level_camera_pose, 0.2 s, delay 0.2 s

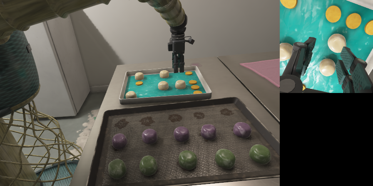R 158 389 919, -1 100 0, -4 0 -100, 53. Base. Camera 496, -5 49 87, 99 11 0
R539597480499600500496500400053 B500500500

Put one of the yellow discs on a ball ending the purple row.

R554598500500600500496500400053
